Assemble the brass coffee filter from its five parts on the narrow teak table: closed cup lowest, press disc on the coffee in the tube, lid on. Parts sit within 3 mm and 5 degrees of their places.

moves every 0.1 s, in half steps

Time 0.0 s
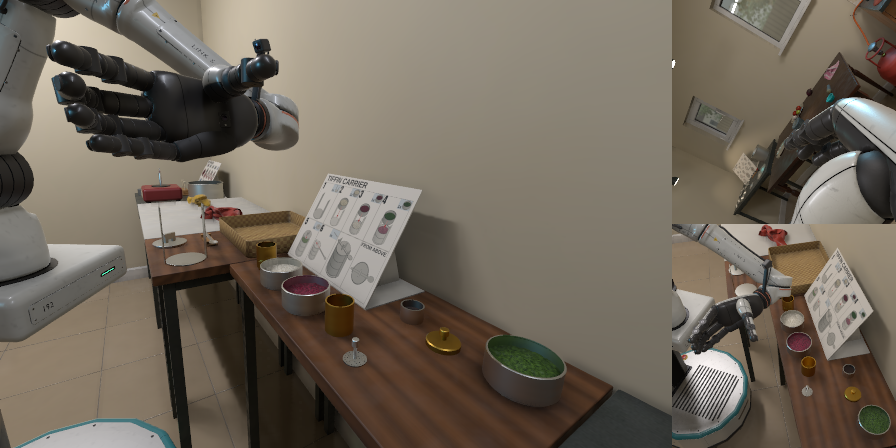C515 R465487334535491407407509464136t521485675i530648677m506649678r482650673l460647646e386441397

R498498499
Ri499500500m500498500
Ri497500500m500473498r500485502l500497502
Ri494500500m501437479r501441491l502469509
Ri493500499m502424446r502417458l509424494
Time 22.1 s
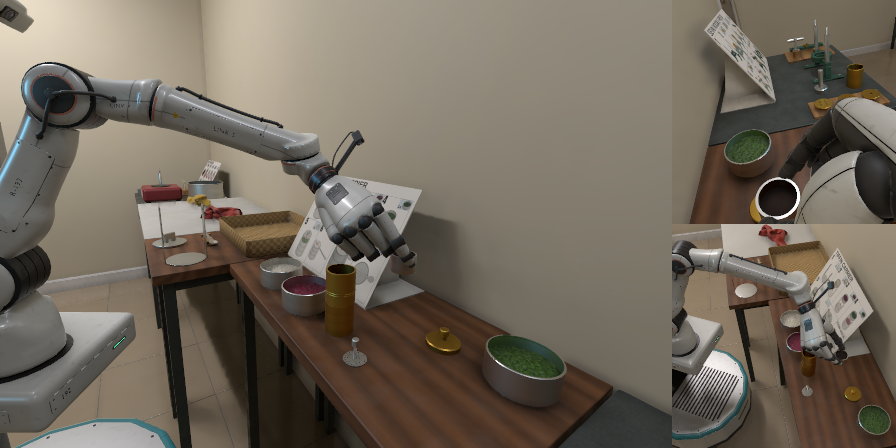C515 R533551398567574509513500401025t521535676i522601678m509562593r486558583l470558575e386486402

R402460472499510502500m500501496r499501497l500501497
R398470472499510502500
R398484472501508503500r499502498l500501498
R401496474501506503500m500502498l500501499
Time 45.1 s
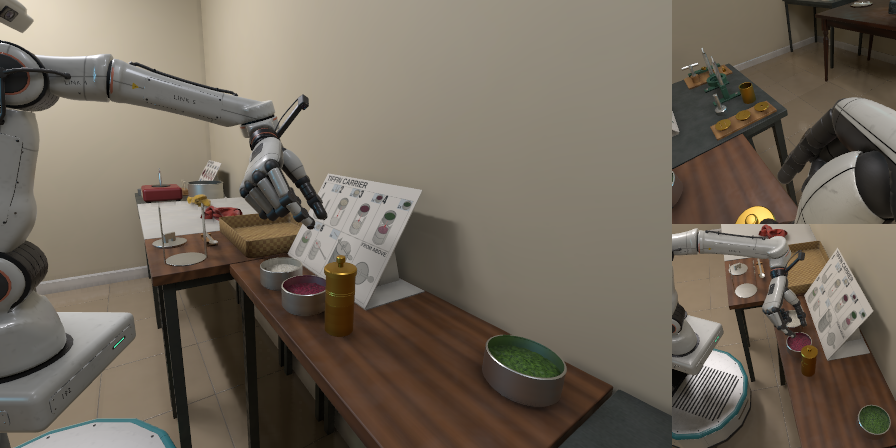C515 R493536402565574483471503404025t521534676i522599678m509561605r486558594l469556585e365479401

hold
hold
hold
hold
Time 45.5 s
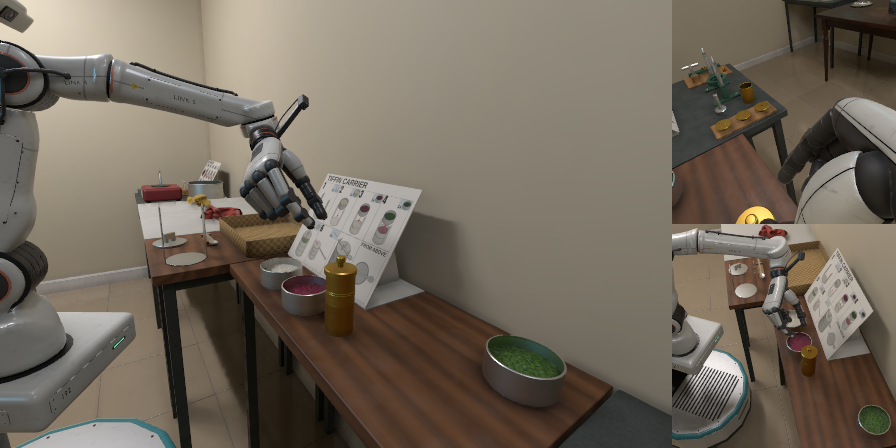C515 R493536402565574483471503404025t521534676i522599678m509561605r486558594l469556585e365479401

done
